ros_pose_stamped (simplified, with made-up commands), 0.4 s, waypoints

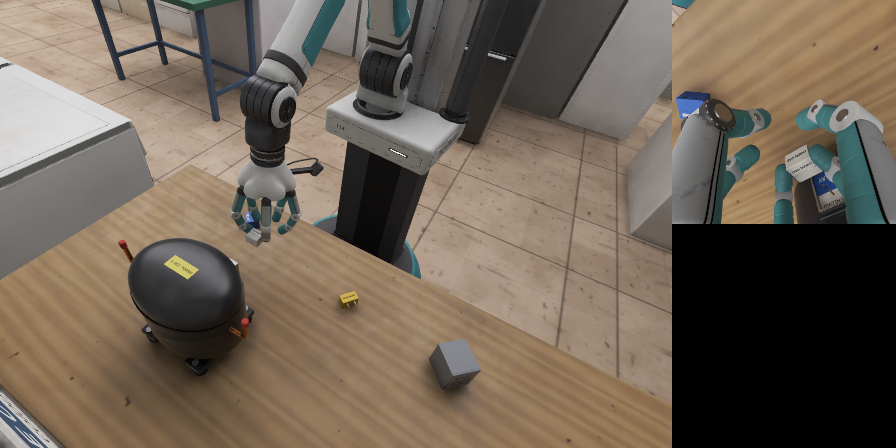R 567 45 115, 11 2 -99, 99 10 11, 50, tips 0 -33 147, 30 -10 146, 20 26 147, -20 27 147, -31 -10 146. Base. Camera 925 414 635, -61 -35 -71, -58 81 9
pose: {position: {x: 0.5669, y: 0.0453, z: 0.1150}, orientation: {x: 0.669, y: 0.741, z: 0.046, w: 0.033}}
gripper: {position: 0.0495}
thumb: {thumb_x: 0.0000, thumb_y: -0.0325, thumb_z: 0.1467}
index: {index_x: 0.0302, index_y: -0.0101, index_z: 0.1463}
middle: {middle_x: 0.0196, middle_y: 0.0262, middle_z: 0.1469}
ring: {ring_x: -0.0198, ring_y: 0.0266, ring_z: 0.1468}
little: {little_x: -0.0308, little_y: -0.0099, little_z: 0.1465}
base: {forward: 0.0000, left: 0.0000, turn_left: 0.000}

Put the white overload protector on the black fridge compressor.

pose: {position: {x: 0.6103, y: 0.0473, z: 0.1145}, orientation: {x: 0.666, y: 0.744, z: 0.043, w: 0.028}}
gripper: {position: 0.0350}
thumb: {thumb_x: 0.0000, thumb_y: -0.0329, thumb_z: 0.1462}
index: {index_x: 0.0305, index_y: -0.0102, index_z: 0.1464}
middle: {middle_x: 0.0095, middle_y: 0.0242, middle_z: 0.1439}
ring: {ring_x: -0.0098, ring_y: 0.0255, ring_z: 0.1447}
little: {little_x: -0.0311, little_y: -0.0099, little_z: 0.1466}
